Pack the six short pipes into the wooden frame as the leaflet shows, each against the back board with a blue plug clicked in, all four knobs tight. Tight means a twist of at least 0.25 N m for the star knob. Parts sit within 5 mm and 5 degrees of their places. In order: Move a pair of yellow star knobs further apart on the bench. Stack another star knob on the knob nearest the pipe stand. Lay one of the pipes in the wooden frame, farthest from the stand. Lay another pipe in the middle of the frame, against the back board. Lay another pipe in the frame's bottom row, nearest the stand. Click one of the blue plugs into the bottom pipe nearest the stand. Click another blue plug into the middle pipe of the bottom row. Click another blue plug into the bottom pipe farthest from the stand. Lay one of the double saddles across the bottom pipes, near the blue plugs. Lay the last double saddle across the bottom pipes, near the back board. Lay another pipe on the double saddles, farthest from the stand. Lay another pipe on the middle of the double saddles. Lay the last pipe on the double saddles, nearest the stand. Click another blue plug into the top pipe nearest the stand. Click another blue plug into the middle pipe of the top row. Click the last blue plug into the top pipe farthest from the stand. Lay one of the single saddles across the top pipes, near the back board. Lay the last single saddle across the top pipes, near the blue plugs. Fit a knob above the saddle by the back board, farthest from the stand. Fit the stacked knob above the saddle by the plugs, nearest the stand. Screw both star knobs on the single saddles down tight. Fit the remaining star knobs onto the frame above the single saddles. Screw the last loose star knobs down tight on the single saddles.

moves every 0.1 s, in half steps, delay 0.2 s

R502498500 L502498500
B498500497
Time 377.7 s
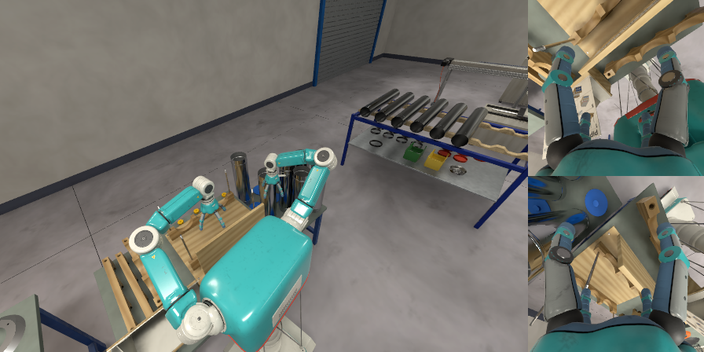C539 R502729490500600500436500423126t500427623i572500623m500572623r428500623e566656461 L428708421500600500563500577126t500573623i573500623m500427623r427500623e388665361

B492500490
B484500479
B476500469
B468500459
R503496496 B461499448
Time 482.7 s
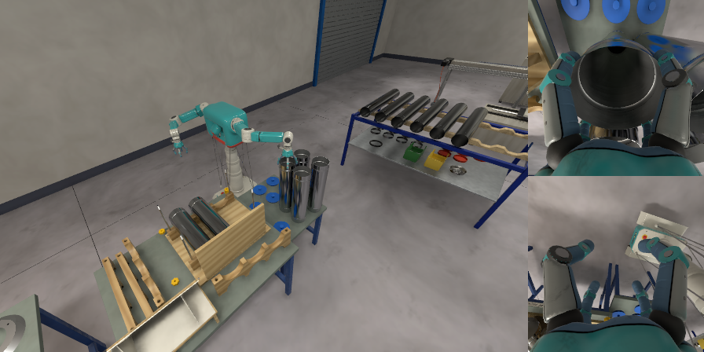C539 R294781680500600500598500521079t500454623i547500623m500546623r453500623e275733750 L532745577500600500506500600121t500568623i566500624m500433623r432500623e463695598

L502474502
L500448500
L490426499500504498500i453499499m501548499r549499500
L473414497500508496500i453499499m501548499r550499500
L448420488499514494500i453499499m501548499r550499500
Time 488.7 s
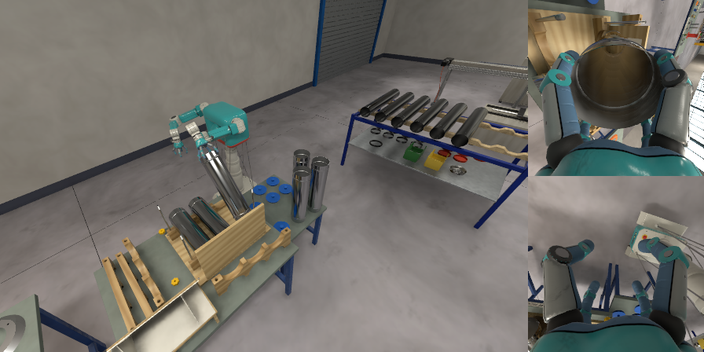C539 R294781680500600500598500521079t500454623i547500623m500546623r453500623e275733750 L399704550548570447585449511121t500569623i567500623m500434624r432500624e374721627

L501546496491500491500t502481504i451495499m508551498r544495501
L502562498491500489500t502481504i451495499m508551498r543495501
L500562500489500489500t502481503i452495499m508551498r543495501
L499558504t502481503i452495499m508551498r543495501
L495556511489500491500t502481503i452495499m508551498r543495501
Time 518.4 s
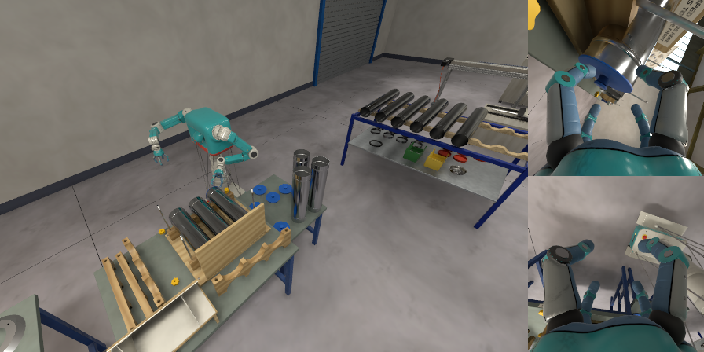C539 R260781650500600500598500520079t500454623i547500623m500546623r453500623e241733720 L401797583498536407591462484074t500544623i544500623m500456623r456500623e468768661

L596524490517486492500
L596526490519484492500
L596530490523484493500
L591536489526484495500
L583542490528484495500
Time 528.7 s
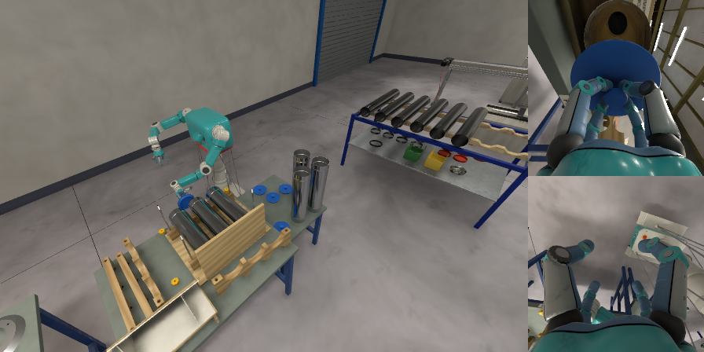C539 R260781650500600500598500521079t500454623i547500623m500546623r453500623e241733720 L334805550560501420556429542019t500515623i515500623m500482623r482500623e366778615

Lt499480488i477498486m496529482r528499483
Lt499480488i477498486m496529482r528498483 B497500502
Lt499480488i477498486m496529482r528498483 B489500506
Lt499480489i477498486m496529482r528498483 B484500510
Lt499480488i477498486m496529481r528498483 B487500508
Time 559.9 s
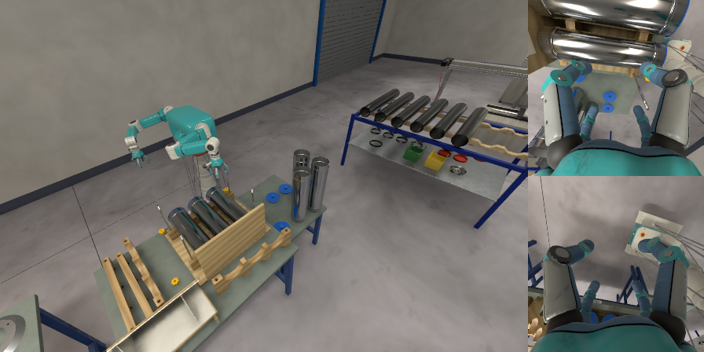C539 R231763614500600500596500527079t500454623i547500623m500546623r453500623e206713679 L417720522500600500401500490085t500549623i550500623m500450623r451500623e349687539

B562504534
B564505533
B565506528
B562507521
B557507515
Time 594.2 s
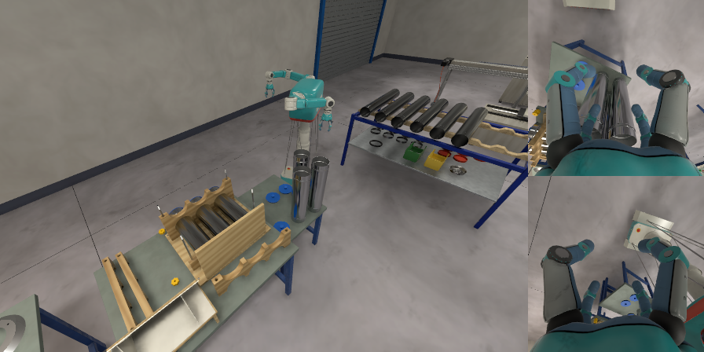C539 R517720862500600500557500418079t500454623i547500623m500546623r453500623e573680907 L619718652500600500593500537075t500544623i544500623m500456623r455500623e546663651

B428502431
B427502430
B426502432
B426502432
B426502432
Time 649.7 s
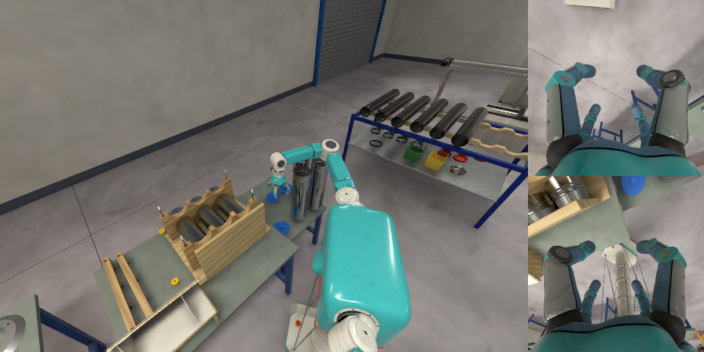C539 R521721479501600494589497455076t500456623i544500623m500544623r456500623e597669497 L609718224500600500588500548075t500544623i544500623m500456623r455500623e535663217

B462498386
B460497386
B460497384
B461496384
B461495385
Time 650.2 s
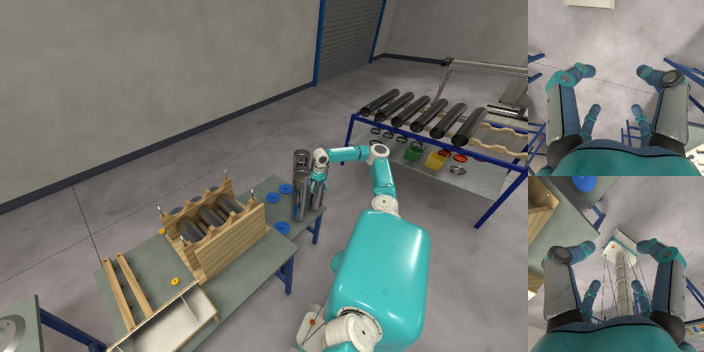C539 R577721481499600494571497430076t500456623i544500623m500544623r456500623e656669475 L585718211501600499598500518075t500544623i544500623m500456623r455500623e511662227

B461496385
B462496386
B464495389
B466494391
B468495394
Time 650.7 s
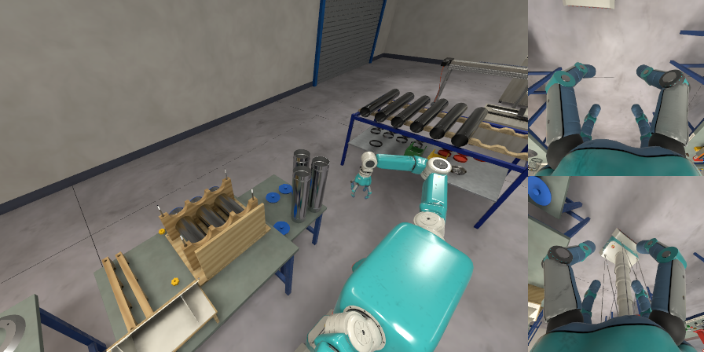C539 R637721463497600495544497410076t500456623i544500623m500544623r456500623e706669437 L556718205500600500599500485075t500544623i544500623m500456623r455500623e494662243

B469496398
B471495403
L500500496 B474494408
B477494412
B479495417
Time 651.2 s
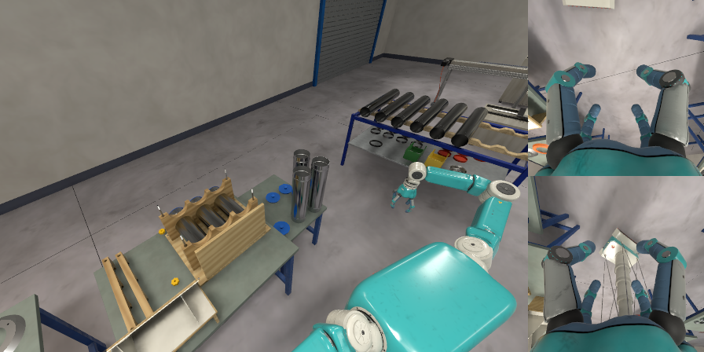C539 R677721437496600496521497402076t500456623i544500623m500544623r456500623e737669395 L535718208500600500592500461075t500544623i544500623m500456623r455500623e484663260

B481495426
R496496499 B484494435
R498498502 L502498500 B488494441
B490494450
L500496502500498500500 B493495463
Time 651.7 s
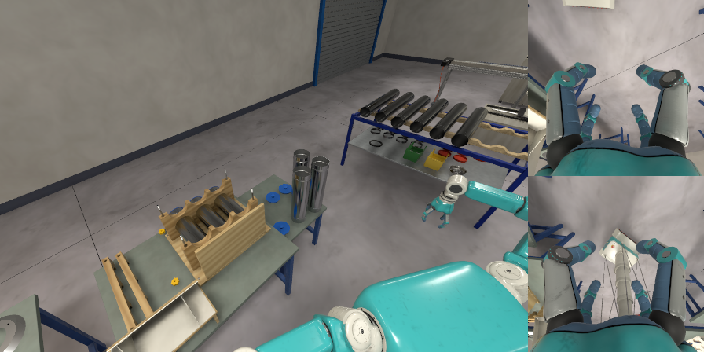C539 R702721414495600497502497400076t500456623i544500623m500544623r456500623e752669362 L520718215500600500584500445075t500544623i544500623m500456623r455500623e479663275

L498500496 B496494472
R498498500 L502498498 B499494483
B503493489
R499500504 B508494491
L498498500 B515494492
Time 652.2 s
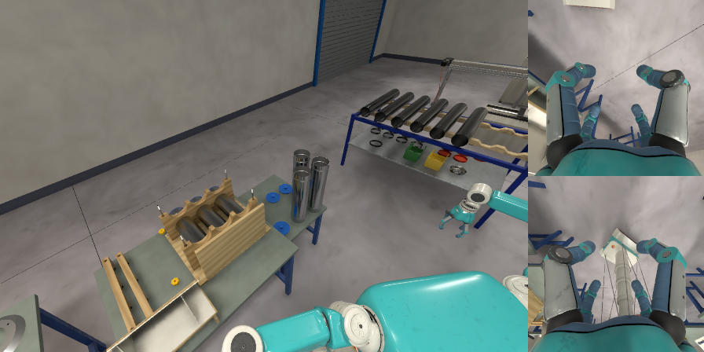C539 R710721406495600497495497400076t500456623i544500623m500544623r456500623e757669350 L514718221500600500579500439075t500544623i544500623m500456623r455500623e478663284

B522494492
B528495495
B534496494
B540496489
B546496484
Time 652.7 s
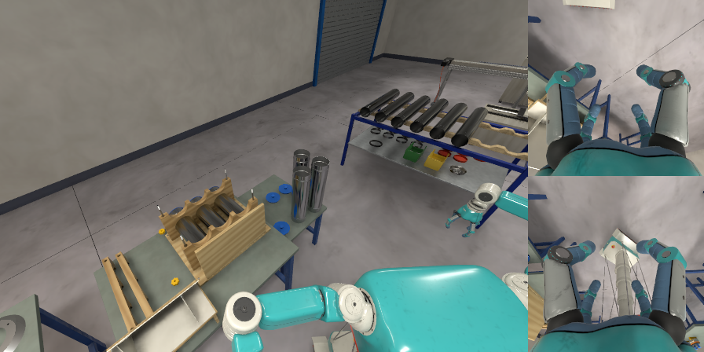C539 R718721409495600498486497401076t500456623i544500623m500544623r456500623e761669350 L508718241500600500574500433075t500544623i544500623m500456623r455500623e477663310

B552497480
R502500502 B556498475
B560498469
B564498464
L500498504 B566497461
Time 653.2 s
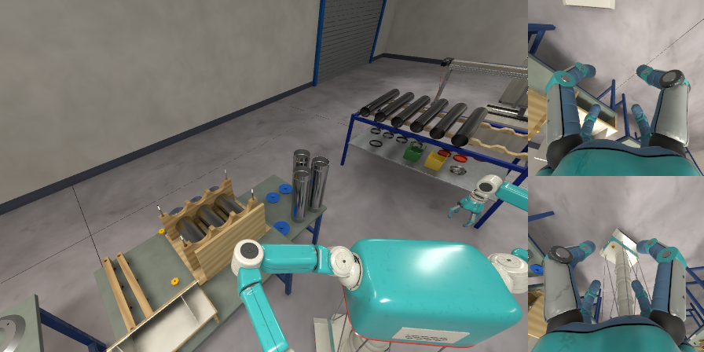C539 R732721423495600498474497403076t500456623i544500623m500544623r456500623e766669360 L501718283500600500565500424075t500544623i544500623m500456623r455500623e480663358

B568498457
B570497455
R500496498 L500498498 B571497454
B571496455
B570496456
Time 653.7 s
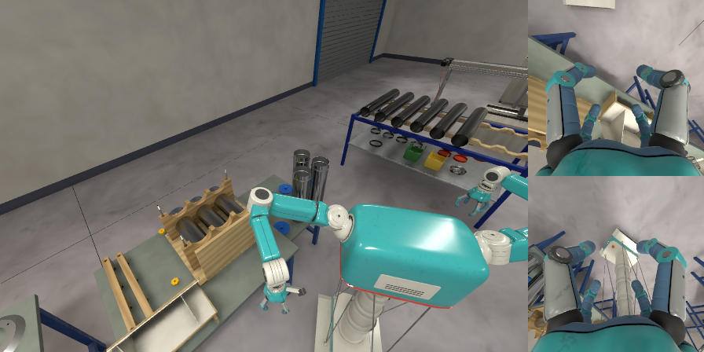C539 R753721438494600499456497410076t500456623i544500623m500544623r456500623e775669369 L500718344500600500550500413075t500544623i544500623m500456623r455500623e494663423

B569496458
B568495462
B566495464
R502500500 B562495467
B558495471
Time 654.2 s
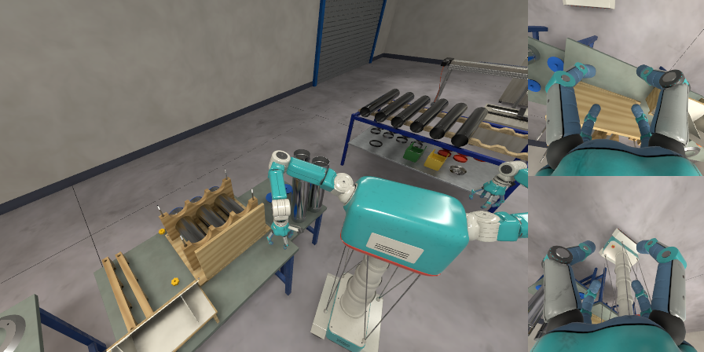C539 R778721447494600500439497421076t500456623i544500623m500544623r456500623e785669374 L511718408500600500530500405075t500544623i544500623m500456623r455500623e521663486

B555494476
B550494481
L502498498 B544494484
R498496500 B539494489
B533493495
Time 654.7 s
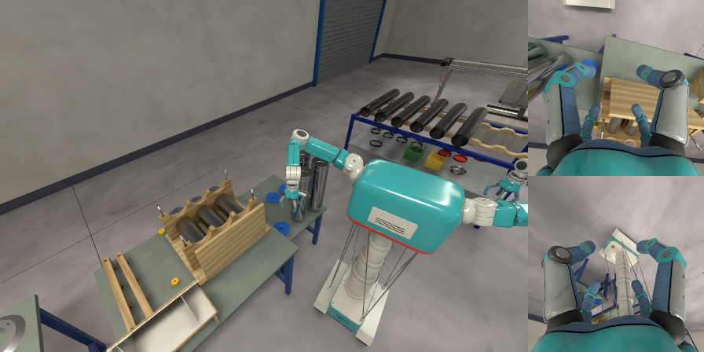C539 R799722451494600501426497433076t500456623i544500623m500544623r456500623e793669378 L530718457499600499514500401075t500544623i544500623m500456623r455500623e550663531

B527493499
B521493504
L498498496 B515492509
B508492510
hold
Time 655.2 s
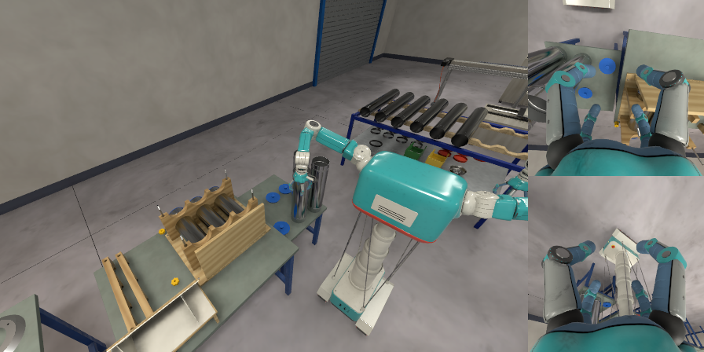C539 R810721454494600502421496438076t500456623i544500623m500544623r456500623e799669382 L542718480499600499507499400075t500544623i544500623m500456623r455500623e565663548

B502492509
B506493508
B511493512
B515493517
R502500502 B518493524
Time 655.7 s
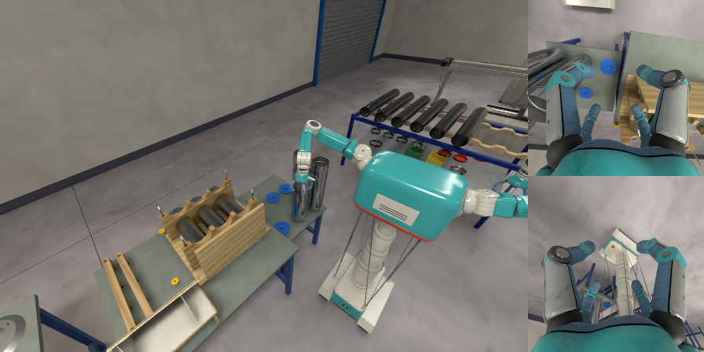C539 R813721458495600502422497437076t500456623i544500623m500544623r456500623e802669386 L544718480500600500508500400075t500544623i544500623m500456623r455500623e567663549

L500498498 B523494533
R498498500 L498500496 B527495541
L500498500 B531496547
B535497551
B539498554
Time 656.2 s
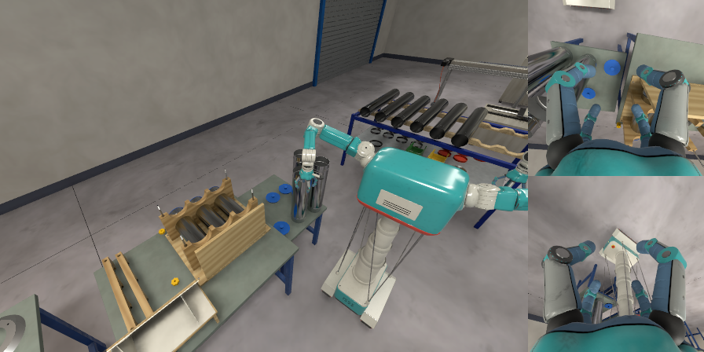C539 R821721471494600502424497435076t500456623i544500623m500544623r456500623e814669402 L551718484500600500511500401075t500544623i544500623m500456623r455500623e572663555

L500498498 B543499556
B546500557
B549501556
B553502557
B556504558
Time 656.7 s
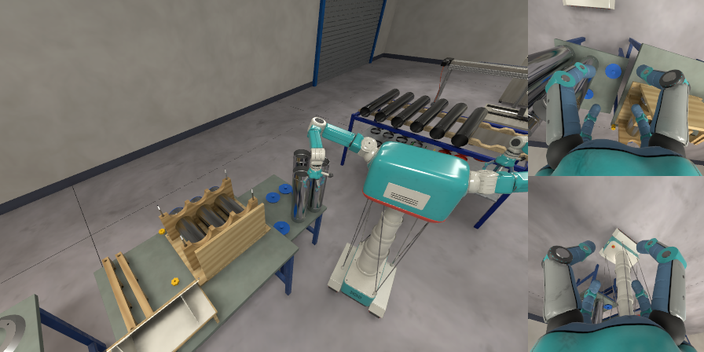C539 R833721508494600501433497426076t500456623i544500623m500544623r456500623e836669439 L564718486500600500524500403075t500544623i544500623m500456623r455500623e576663558

B558504558
B561505557
B564507557
R498498502 B566507555
B568507551
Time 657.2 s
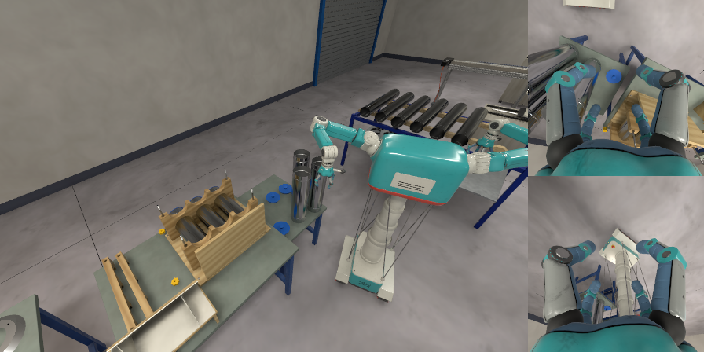C539 R842721566494600500450497414076t500456623i544500623m500544623r456500623e858669495 L583718490500600500543500410075t500544623i544500623m500456623r455500623e579663563

B570508550
L500498500 B571508547
B572508542
B573508541
B573509541
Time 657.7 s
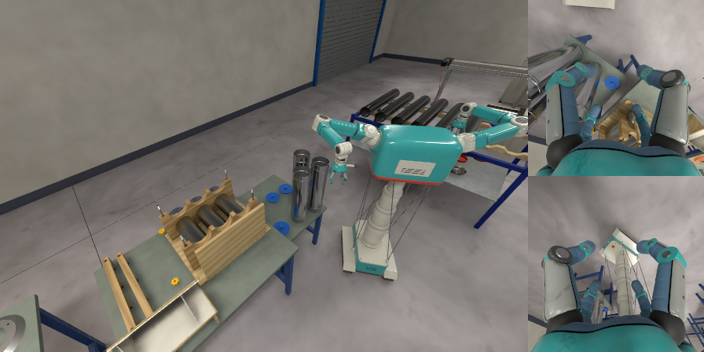C539 R840721623494600499467497406076t500456623i544500623m500544623r456500623e870669563 L601718499500600500559500420075t500544623i544500623m500456623r455500623e584663571

B574509539
B575509537
B575509537
R500498500 B575508536
B575508535
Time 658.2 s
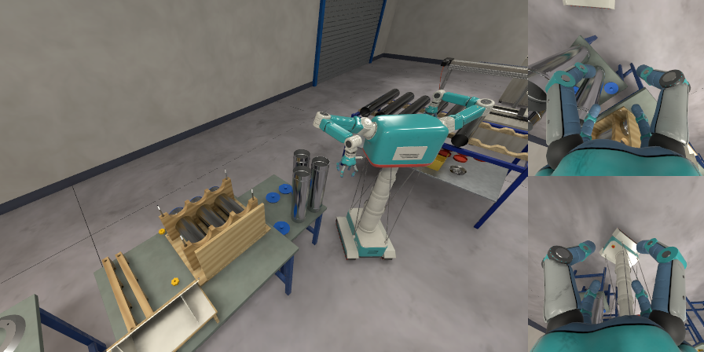C539 R826721687495600497488497401076t500456623i544500623m500544623r456500623e868669635 L618718515500600500575500434075t500544623i544500623m500456623r455500623e586663581

B574508533
B573508532
B572508532
B570508531
B568508530
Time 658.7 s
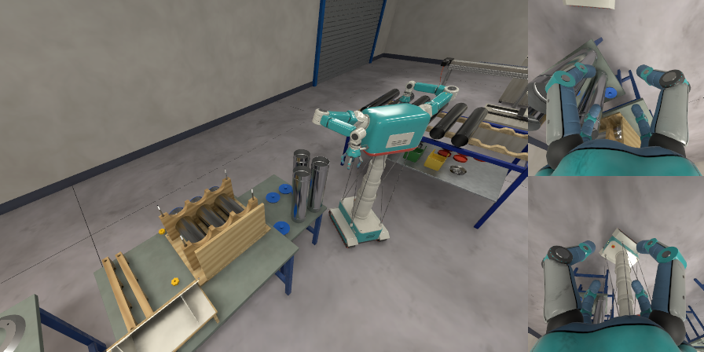C539 R801721745495600496508497400076t500456623i544500623m500544623r456500623e853669702 L631718535500600500587500450075t500544623i544500623m500456623r455500623e587663594

B566508528
B563508527
B560508525
B558508522
L498498500 B555508520
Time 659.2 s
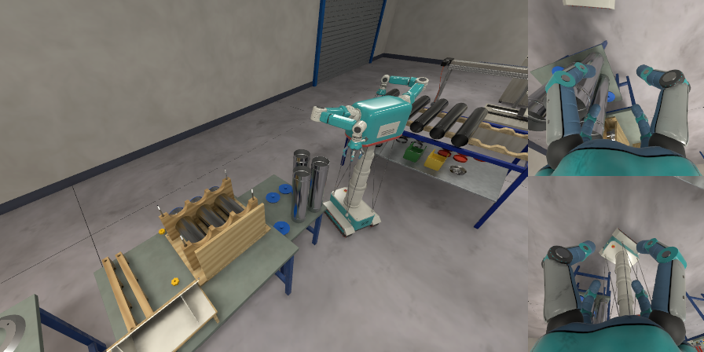C539 R768721792496600495526497403076t500456623i544500623m500544623r456500623e828669758 L640718556500600499594500467075t500544623i544500623m500456623r455500623e585663605

B551508519
R502496498 B548508516
R504496498 B545509513
B541509510
B537509509
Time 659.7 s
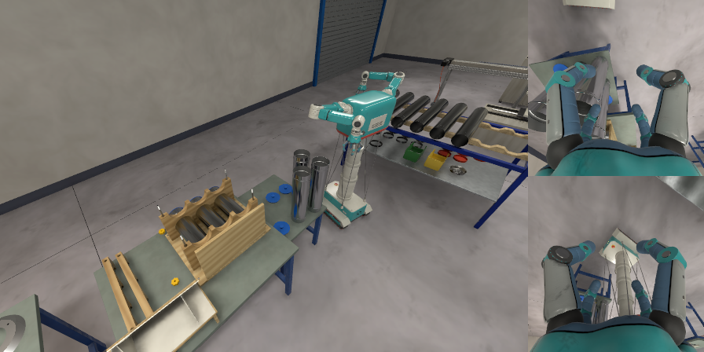C539 R737721826497600495539497408076t500456623i544500623m500544623r456500623e801669800 L643718573500600500598500481075t500544623i544500623m500456623r455500623e582663614

B533509506
B530509502
B526510499
B522510497
B518510494
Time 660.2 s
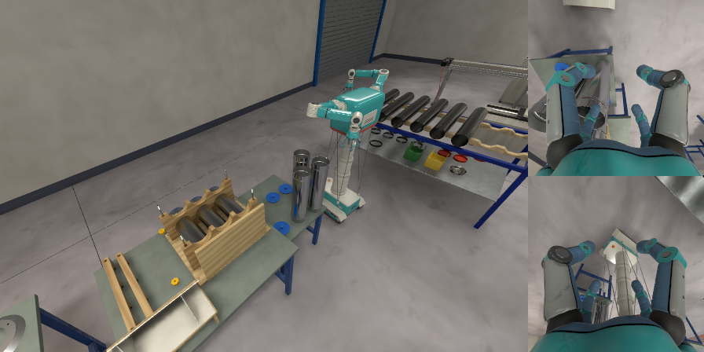C539 R711721848497600495549497413076t500456623i544500623m500544623r456500623e780669825 L644718586500600500600500491075t500544623i544500623m500456623r455500623e580663619

B514510491
R503496496 B510510490
B506510491
hold
B503510494
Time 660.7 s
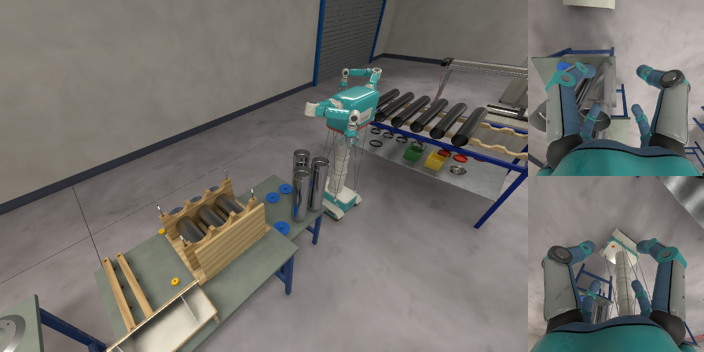C539 R703721854498600495551497414076t500456623i544500623m500544623r456500623e774669833 L642718591500600500600500493075t500544623i544500623m500456623r455500623e577663624

B510510502
B517510504
B525509499
B533507496
B540507497
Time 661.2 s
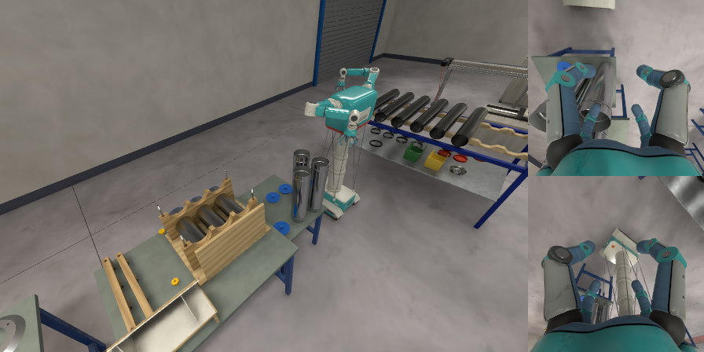C539 R692721860498600495554497416076t500456623i544500623m500544623r456500623e763669842 L642718595500600500600500497075t500544623i544500623m500456623r455500623e576663625

B547506500
B553505502
B557505506
B562504511
B566504513
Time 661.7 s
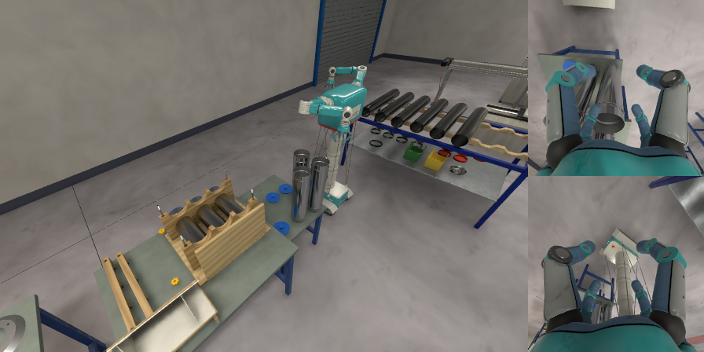C539 R664721881498600495560497420076t500456623i544500623m500544623r456500623e736669867 L632718613500600500600500504075t500544623i544500623m500456623r455500623e564663638

B568504515
B569503517
B569503518
B568503519
B567503517
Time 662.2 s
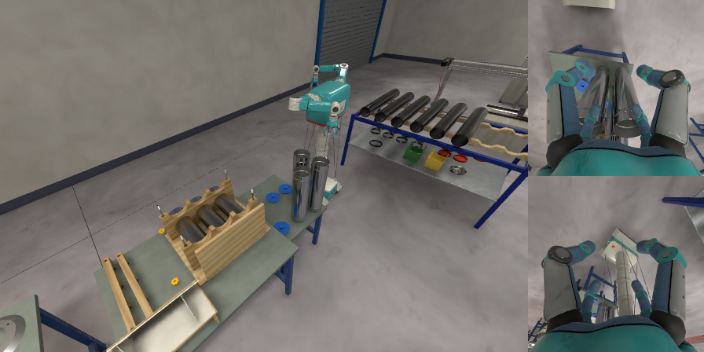C539 R628721904499600494566497425076t500456623i544500623m500544623r456500623e696669900 L618718634500600500599500513075t500544623i544500623m500456623r455500623e547663655

B565503517
B561503516
B556503513
L502500498 B551504509
B545504506
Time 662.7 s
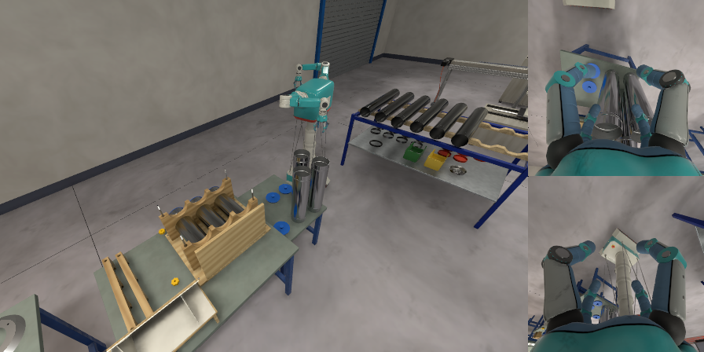C539 R585721925499600494574497432076t500456623i544500623m500544623r456500623e655669927 L604718656500600500597500523075t500544623i544500623m500456623r455500623e531663668

B538504501
B531504497
B523504494
B515505490
B508505490
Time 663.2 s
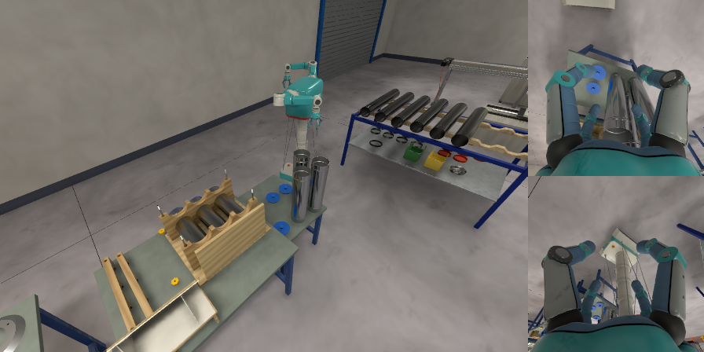C539 R559722935500600494578496437076t500456623i544500623m500544623r456500623e632669940 L594718668501600500596500529075t500544623i544500623m500456623r455500623e522663675

B505505494
B508504507
B514505520
B520505531
R492500501 L496498500 B526504537
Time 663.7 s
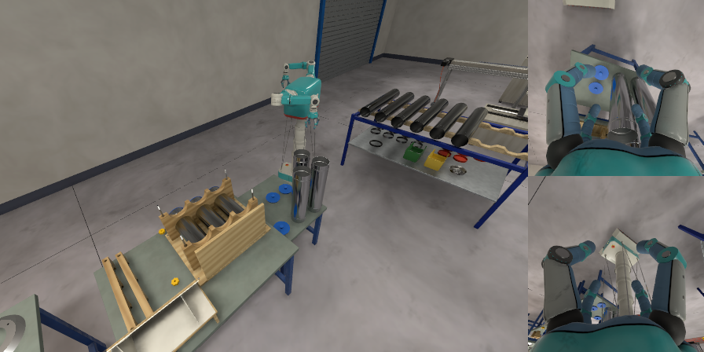C539 R551721936499600494580497440076t500456623i544500623m500544623r456500623e623669944 L594718670500600500595500532075t500544623i544500623m500456623r455500623e521663675

B531503542
B535504549
R498498498 L498498500 B539504556
L498498500 B542504562
R498498500 B543504568
